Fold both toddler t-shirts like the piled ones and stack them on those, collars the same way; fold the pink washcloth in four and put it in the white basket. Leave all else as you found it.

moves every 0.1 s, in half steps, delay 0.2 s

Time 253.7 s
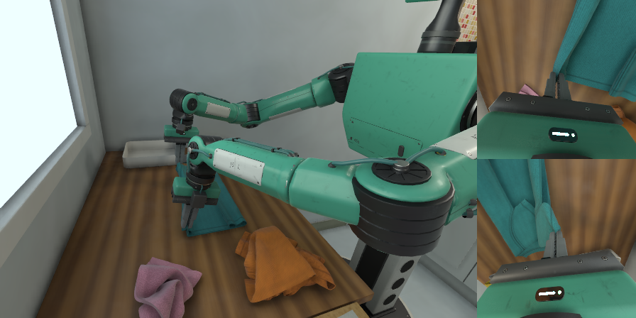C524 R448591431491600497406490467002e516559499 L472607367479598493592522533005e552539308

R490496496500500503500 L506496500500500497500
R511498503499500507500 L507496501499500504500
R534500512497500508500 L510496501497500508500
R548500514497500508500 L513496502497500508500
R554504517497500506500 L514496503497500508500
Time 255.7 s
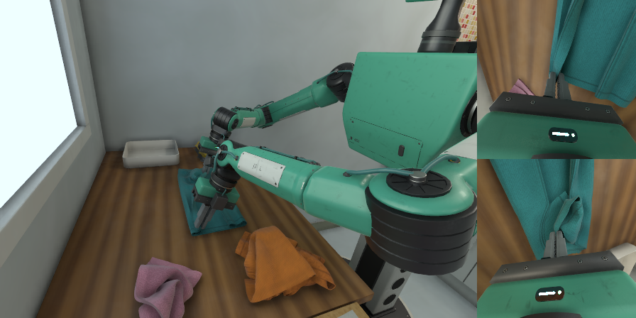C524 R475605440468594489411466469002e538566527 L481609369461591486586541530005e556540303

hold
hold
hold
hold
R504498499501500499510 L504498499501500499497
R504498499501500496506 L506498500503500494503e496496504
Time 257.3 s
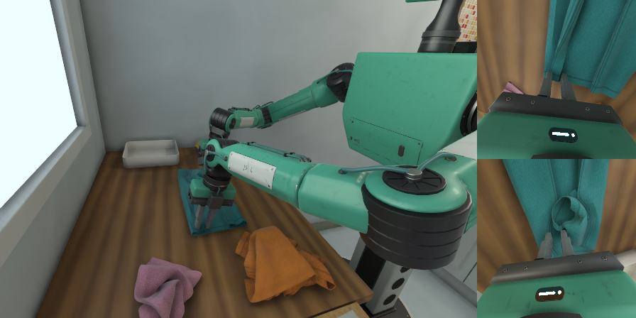C524 R478606441481598493408480468018e536566524 L483609370480598494592521533018e554540304

R535498510506500486500 L527498507504500487500
R537498512506500486500 L530498507504500487500
R538498513506500486500 L530500507506500486500
R537498512504500487500 L528498509506500486500
R528498509504500487500 L523498506504500487500
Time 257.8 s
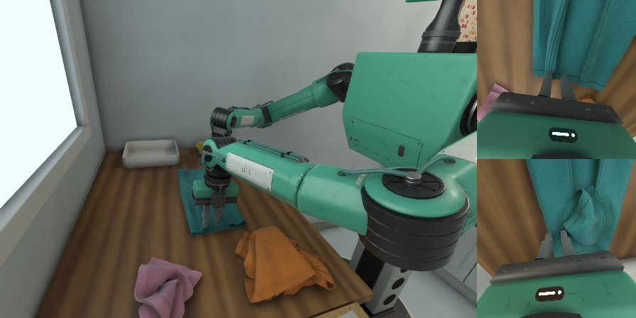C524 R487606445494600498406494467018e536565525 L490609373494600498594506534018e555541305

R521496507504500490500 L518494504503500492500
R514486503 L511486503
R510478501 L508474500e496484499
R506470500 L506462500
R504468499 L506458500
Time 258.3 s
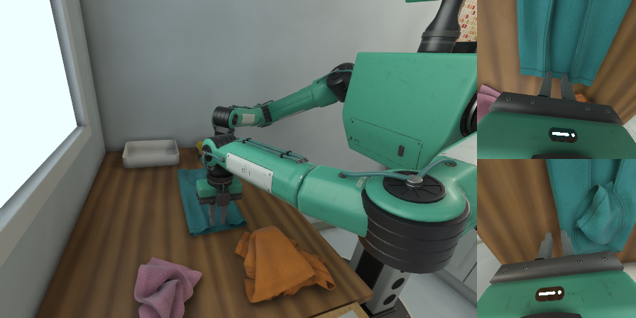C524 R491603446500600500406500467018e536564526 L493606374499600500594501534018e555541304

R503468497e486484500 L506458500
R500470494e482478498 L507460496
R494470491e479474496 L510462490
R490472487e477482489 L511464486
R486472483e478490480 L513466482
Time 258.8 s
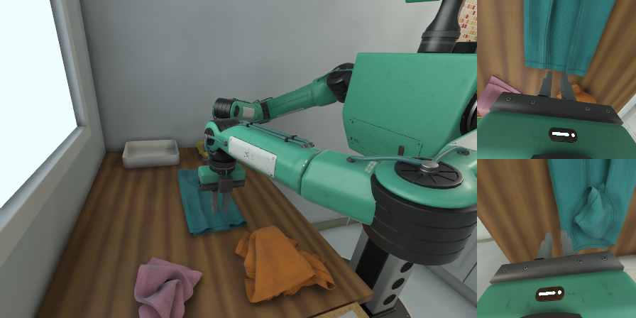C524 R490596445500600500406500467018e533559526 L494596373499600500594501534018e555535302

R485472479e473486479 L513466482
R483474480e472476480 L514468480
R483476480e473480479 L514470480
R485478479e475480480 L513472482
R485480482e475476483 L511476483
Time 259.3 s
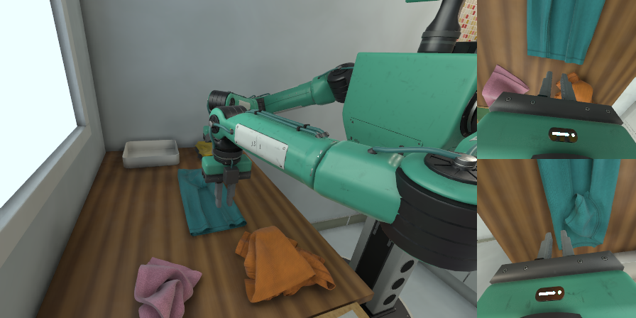C524 R486590440500600500406500467018e526555522 L497588369499600500594501534018e557531296

R492486489500500500500e485484490 L509484489
Re494496494
hold
hold
hold
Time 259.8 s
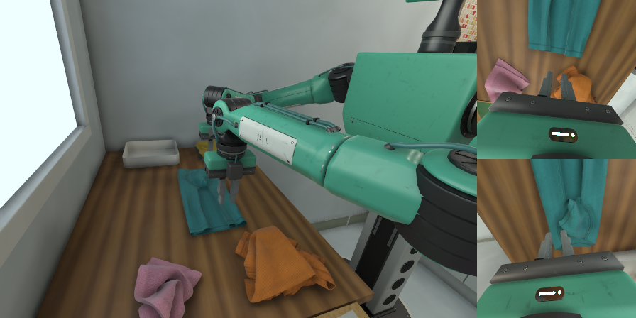C524 R483587438500600500406500467018e523551520 L498585366499600500594501534018e558530294

hold
L503500497
hold
hold
L501498499
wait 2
R501498499 L503498497
R501498496 L504498496 B500500499
R501498490500498500500 L506498492 B500500497
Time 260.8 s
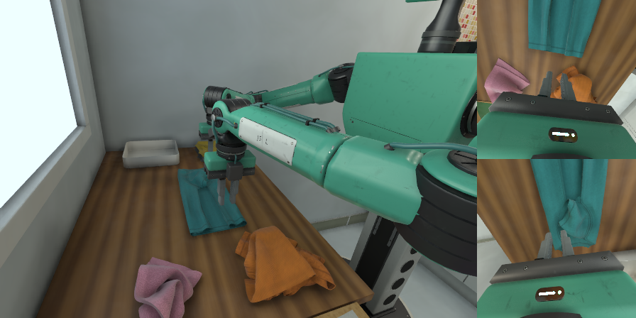C524 R483588438500600500406500467018e523551520 L498585366499600500594501534018e558530294

R502498487 L507498487500498500500 B500499495
R503498483500496500500 L507498484 B501499494
R502498479 L509498483500496500500 B501499492
R500498475500496500500 L510498479 B501499491
R502498473500496500500 L513500473500496500500 B500498489
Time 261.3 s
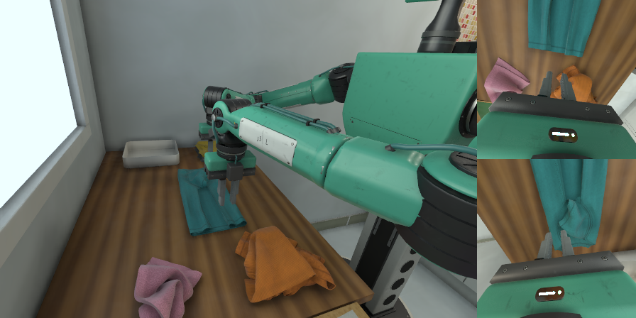C524 R483588437500600500406500466018e523552519 L498585366499600500594501534018e557530293

R502496470500494500500 L514498472500494500500 B500498488
R502496467500494500500 L516498470500494500500 B501498486
R500498463500494500500 L516496465500494500500 B501498485
R499500459501494501500 L516498462500494500500 B501498484
R499498456500492503500 L517498461500492500500e521494470 B501498483
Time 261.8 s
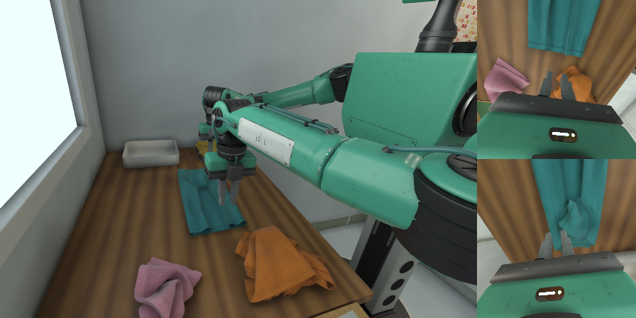C524 R483588437500600500406500466018e524554518 L498585365499600500594501534018e556530291

R502496453499492501500 L521498459500492500500 B501498481
R500498452500492500500 L522498456500492500500 B501497480
R500498449500492500500 L523500455500492500500 B501497479
R500498446500492500500 L522498453500492500500 B501497478
R500498446500490500500 L523498452500490500500 B501497477
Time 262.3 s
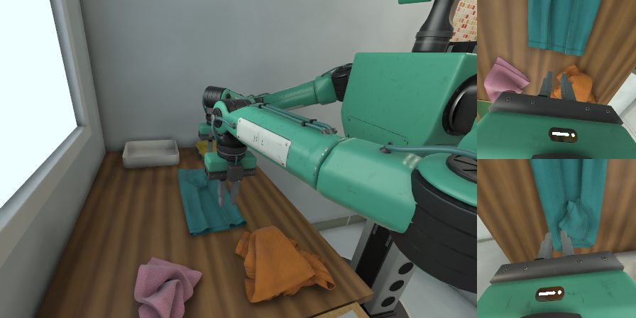C524 R483588437500600500406500466018e525555517 L498585365499600500594501534018e553530289

R500496443500490500500 L524498448500490500500 B502497477
R500498443500490500500 L524500448500490500500 B502497477
R500500441500490500500 L524500448500490500500 B501497476
R499498439499490501500 L526498446499490499500 B501497475
R500496441499490501500 L526496446499490499500e536494462 B501497475
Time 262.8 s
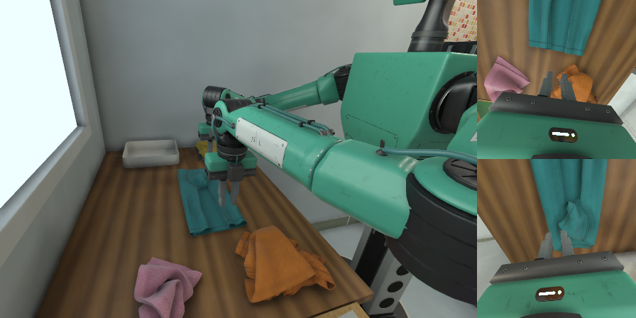C524 R483588436501600501406501465018e527556515 L498586364499600500594501535018e550530286

R500498441500490500500 L524498445500490500500e538490459 B502496474
R499500439500490500500 L524500445500490500500 B502496474
R499498439499490501500 L527500445500490500500 B502497474
R500498441499490501500 L527498445500490500500 B501497475
R502496439500490500500 L527498445500490500500 B501496475
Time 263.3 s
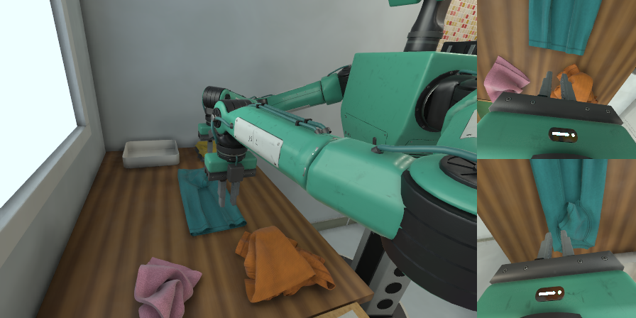C524 R483588436500600500406500466018e529556513 L498586364499600500594501534018e548528285

R502498439500490500500 L526498446500488500500 B501496475
R500498443500488500500 L524498451499490499500 B501497475
R500498443499490501500 L524498451499490499500 B502497476
R500498443499490501500 L524498451500490500500 B502497477
R500500446500490500500 L524498451500490500500 B501497477
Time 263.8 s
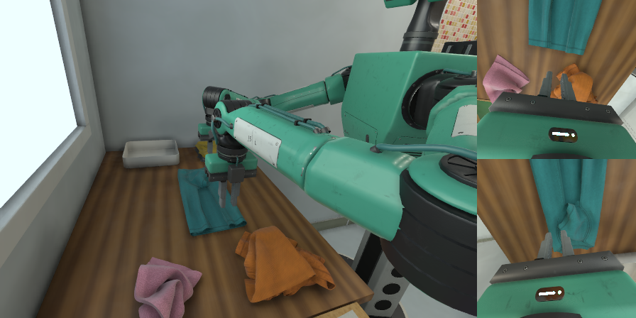C524 R483587436500600500406500465018e532555512 L499586364500600500594500534018e546527284

R500498449500490500500 L522498453500492500500 B501497477
R502496453499492501500 L522496456500492500500 B501497479
R500498455499492501500 L521498459500492500500 B501497480
R500500455500492500500 L520498461500492500500 B501498481
R502498456500492500500 L520498461499492501500 B501498482
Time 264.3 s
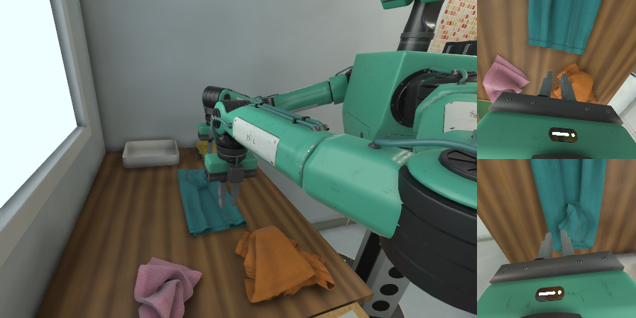C524 R483588436500600500406500465018e535554510 L499585364500600501594500535018e546526283

R500496460500494500500 L517498463499492501500 B501498483
R502498465500494500500 L517498469500494500500 B501498484
R502498467499494501500 L516498473499494499500 B501498485
R500498472499494501500 L513498473499494499500 B501498487
R502498473 L513498476500496500500 B501498489
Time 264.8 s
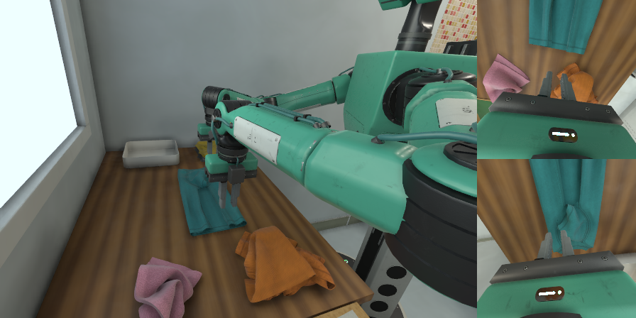C524 R483588435500600500406500465018e537553508 L499586363499600501594501535018e546524283

R503498477500496500500 L513496479500496500500 B501499490
R503498480 L511498483500496500500 B500499491
R500498486500498500500 L509498486 B500499492
R500498489500498500500 L507498490500498500500 B500499495
R501498493 L506496494 B501499496
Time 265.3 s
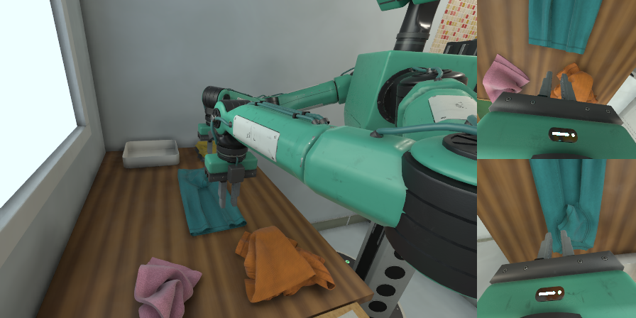C524 R483588435500600500406500465018e539552507 L499586363500600500594500535018e546523283

R503498494 L504498496
hold
hold
R504498507499508501500 L491498511500508500500
R504498516499516501500e501494516 L480498522501516499500
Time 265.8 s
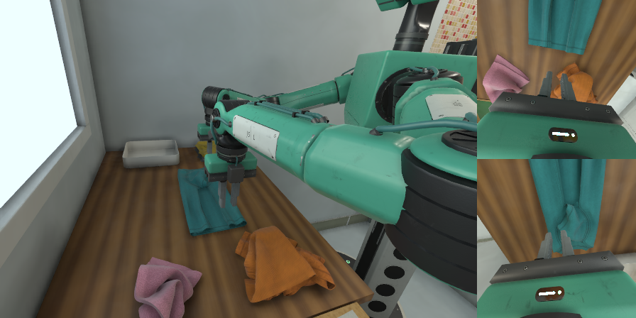C524 R483588435500600500406500465018e539552507 L499586364500600500594500535018e546523283

R504500521499520501500e503496520 L473498532503520500500
R504498521497522500503e504500518 L471498534503522500503
R504498521496524501500e508510517 L470498535503524500500
R504498521496526501500 L467498538503526500500
R504500524497528503500 L466498542503528500500
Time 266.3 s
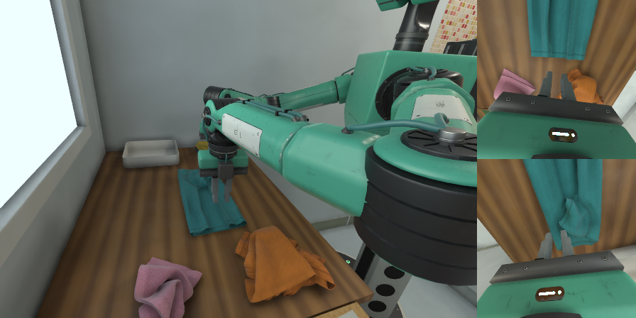C524 R483588439500600498402499480021e540552512 L493586370501600502598499520021e538524289

R504500527497530503500 L466498545504530499503
R504498524496530501500 L464500546504530499500
R503500525496532501504 L464500549504532499500
R503502525496534501500 L463502551503534500500
R503502525497536503500 L464502552503536500503
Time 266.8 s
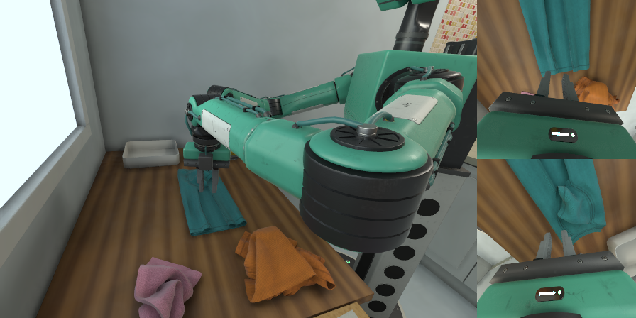C524 R484588446497600495401497510026e544556518 L482586382504600505599497490024e527527299

R503502525497536503500 L466502554504536499500
R503502523496536501503 L466502554504536499500
R501502521496538501500 L464504555504538499500
R500502523496538501500 L466504556506538500503e461502558
R501502521494538503500 L470504558506538500500
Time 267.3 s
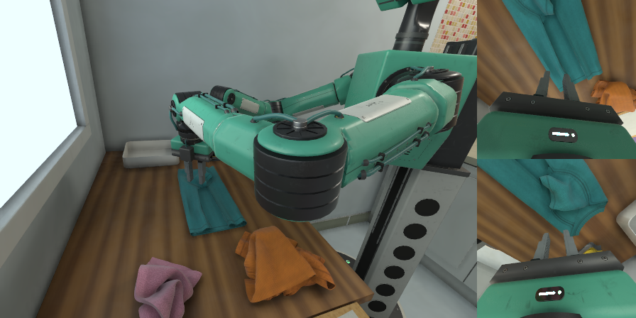C524 R484589451494600493408497539028e547560522 L473587395507600506592496461027e517530313

R500502520496538504504 L470504558504538499500
R500504520497538503500 L471506559504538499500
R500506517496538501500 L473506558506538500504
R500506514496538501500 L476508558506538500500
R500504514494538503503 L476508558503538500500
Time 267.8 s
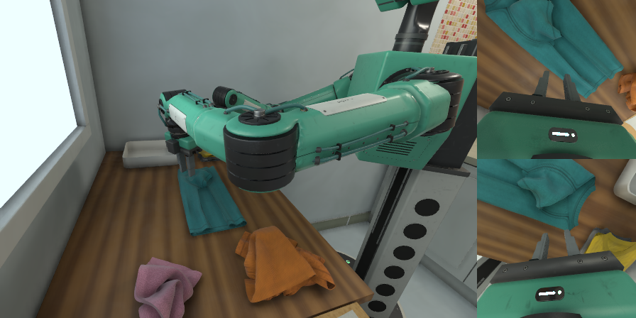C524 R483590457489599493430497571032e551565524 L463590411512599508570497429034e508531329

R498504513496538504500 L478508558503538500500
R500506511497538503500 L480506556504538499503
R500506508496534501500 L483506556504534499500
R499506507496526501500e506506500 L483508554504526501500
R499508507499516501500 L485510554501516501500
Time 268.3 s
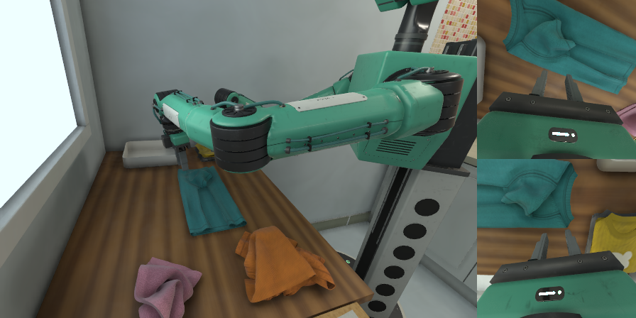C524 R482592460485599494455499589035e554570524 L457592424516599507545499411037e503533346

R500510506 L488512551
R499514504500502500500 L490514549500502500500
R497516503500502500500 L490516547501502501500
R497516503500502500500 L493516544501502501500e495504558
R497516503500502500500 L495516541e497504557
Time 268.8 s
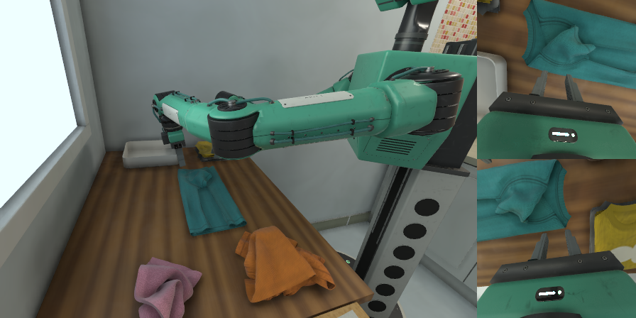C524 R481595461484598494465500594035e555571524 L453595438517598506535500406037e501535362

R497516500 L495514538e500504554
R497514500500502500500 L497514537500502500500
R497512500 L498512533
R499510499 L500510528
R500506500 L498504516
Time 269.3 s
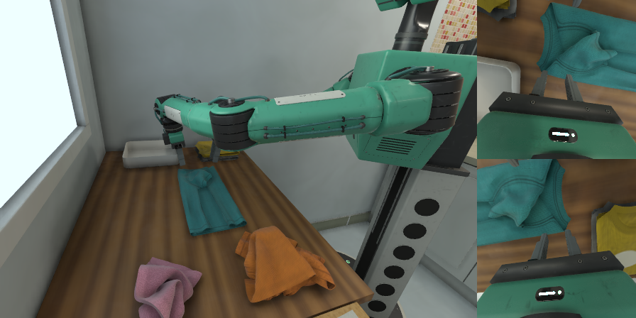C524 R480600461484599494467500594035e556572524 L451600449517598506533500406037e501536374

L501500504
hold
hold
R501498499
hold
